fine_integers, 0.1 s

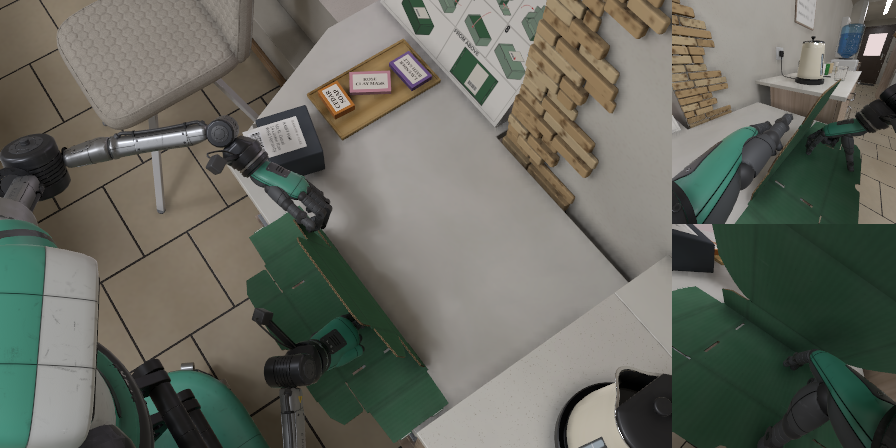R 446 -42 737, 1 15 -99, 100 7 2, 96, tips 15 -13 123, 24 105 124, 7 109 125, -10 41 66, -21 39 60. L 487 134 849, -30 -59 -75, -77 61 -17, 0, tips 65 -96 80, 23 -80 105, 5 -84 111, -13 -78 106, -32 -68 91. Base. Camera 292 -386 2041, 20 37 -90, 82 -56 -5
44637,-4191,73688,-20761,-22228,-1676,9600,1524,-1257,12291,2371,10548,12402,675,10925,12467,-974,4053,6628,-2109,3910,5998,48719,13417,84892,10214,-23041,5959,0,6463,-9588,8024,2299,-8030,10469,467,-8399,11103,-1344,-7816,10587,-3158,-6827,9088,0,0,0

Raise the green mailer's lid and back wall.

44144,-4223,72502,-20567,-21940,-1120,8982,1508,-1251,12293,2377,10614,12419,578,9193,12767,-978,4067,6619,-2049,3840,6052,54831,14698,84966,10342,-24234,5358,0,6468,-9591,7945,2310,-8015,10471,417,-8386,11093,-1355,-7862,10638,-3160,-6818,9083,-2,-1,5
